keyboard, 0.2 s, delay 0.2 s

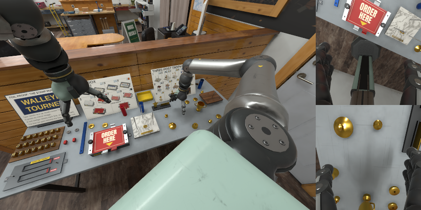R 152 604 522, -8 99 -9, -42 5 91, 126, tips 0 -75 145, 23 74 147, 0 74 147, -23 74 147. L -268 319 258, 0 100 0, 77 0 63, 126, tips 0 76 145, 23 -74 147, 0 -74 147, -23 -74 147. Base. Camera 735, 0 75 66, 100 0 0

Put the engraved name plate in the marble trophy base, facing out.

R> a1 r4 w7 i1 e2 l2
